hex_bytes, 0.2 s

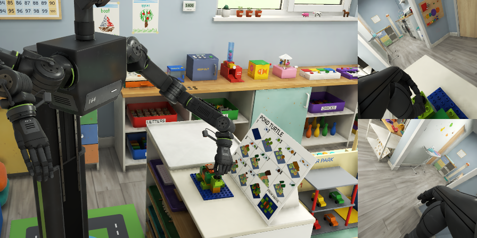R -305 489 810, -1 100 0, 63 1 -77, 81, tips 13 -10 103, 18 89 104, 3 90 105, -11 90 102, -24 88 86. L 189 819 1343, -22 97 -4, -19 0 98, 0, tips 15 -32 90, 16 -45 91, 5 -37 62, -8 -34 55, -18 -33 50. Base. Camera 910, 2 40 92, 100 -5 0

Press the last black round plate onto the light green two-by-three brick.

8008008008008008000008008008008008008008008008008008008008008008007EA80285080F81D7C1FE77F58228207F77C58217FA7FB8067F08007FE7FC80180A800800800
